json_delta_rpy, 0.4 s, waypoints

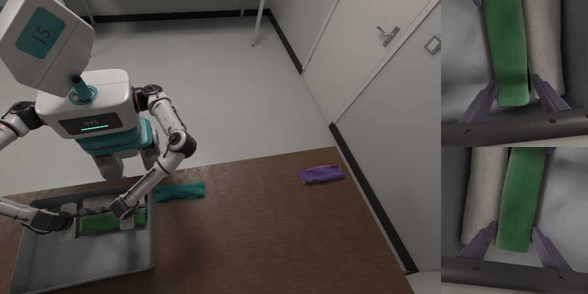R 431 -123 862, -14 15 -98, 99 -5 -15, 76. L 441 45 861, -16 -13 -98, -99 6 15, 76. Base. Camera 755 310 1888, -48 18 -86, 25 97 6

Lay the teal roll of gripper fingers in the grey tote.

{"right": {"position": {"x": 5.8, "y": -0.3, "z": 105.4}, "rotation": {"roll": -0.4, "pitch": -8.6, "yaw": 0.0}, "grip": 0.61}, "left": {"position": {"x": 5.3, "y": -0.9, "z": 104.9}, "rotation": {"roll": -0.5, "pitch": -8.8, "yaw": 0.1}, "grip": 0.61}, "base": {"forward": -0.1, "left": 0.0, "turn_left": 0.0}}
